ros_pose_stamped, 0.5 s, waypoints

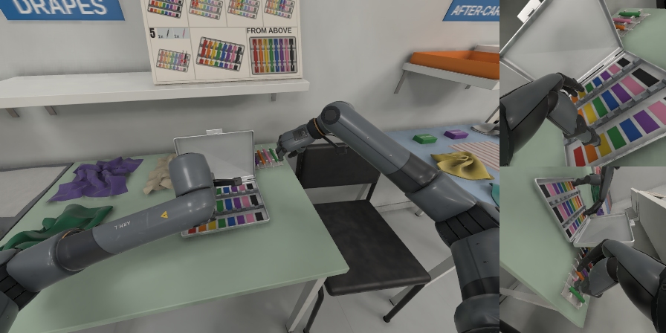R 653 -216 868, 50 3 -87, -6 100 0, 8, tips 17 29 124, 25 63 125, 6 44 75, -13 40 67. L 520 54 820, -1 0 -100, -100 -8 1, 94, tips 17 9 123, 29 -102 124, 6 -103 125, -18 -102 121. Base. Head -8 38. Camera 136 -12 1243, 78 -11 -62, -14 -99 0
right_pose: {position: {x: 0.6528, y: -0.2159, z: 0.8677}, orientation: {x: -0.031, y: 0.966, z: 0.006, w: 0.258}}
right_gripper: {position: 0.0079}
right_thumb: {thumb_x: 0.0165, thumb_y: 0.0291, thumb_z: 0.1238}
right_index: {index_x: 0.0249, index_y: 0.0631, index_z: 0.1253}
right_middle: {middle_x: 0.0056, middle_y: 0.0437, middle_z: 0.0755}
right_ring: {ring_x: -0.0131, ring_y: 0.0401, ring_z: 0.0670}
left_pose: {position: {x: 0.5197, y: 0.0538, z: 0.8202}, orientation: {x: 0.734, y: -0.679, z: -0.003, w: 0.004}}
left_gripper: {position: 0.0940}
left_thumb: {thumb_x: 0.0175, thumb_y: 0.0085, thumb_z: 0.1227}
left_index: {index_x: 0.0286, index_y: -0.1015, index_z: 0.1243}
left_middle: {middle_x: 0.0056, middle_y: -0.1025, middle_z: 0.1245}
left_ring: {ring_x: -0.0176, ring_y: -0.1024, ring_z: 0.1211}
base: {forward: 0.0000, left: 0.0000, turn_left: 0.000}
head: {pan: -0.140, tilt: 0.665}

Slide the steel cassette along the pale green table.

right_pose: {position: {x: 0.6527, y: -0.2159, z: 0.8677}, orientation: {x: -0.031, y: 0.966, z: 0.006, w: 0.258}}
right_gripper: {position: 0.0075}
right_thumb: {thumb_x: 0.0167, thumb_y: 0.0292, thumb_z: 0.1239}
right_index: {index_x: 0.0250, index_y: 0.0636, index_z: 0.1244}
right_middle: {middle_x: 0.0056, middle_y: 0.0429, middle_z: 0.0750}
right_ring: {ring_x: -0.0131, ring_y: 0.0401, ring_z: 0.0674}
left_pose: {position: {x: 0.5228, y: 0.0562, z: 0.8030}, orientation: {x: 0.736, y: -0.677, z: 0.002, w: 0.002}}
left_gripper: {position: 0.0942}
left_thumb: {thumb_x: 0.0170, thumb_y: 0.0072, thumb_z: 0.1234}
left_index: {index_x: 0.0286, index_y: -0.1005, index_z: 0.1243}
left_middle: {middle_x: 0.0056, middle_y: -0.1008, middle_z: 0.1245}
left_ring: {ring_x: -0.0176, ring_y: -0.1014, ring_z: 0.1211}
head: {pan: -0.139, tilt: 0.663}
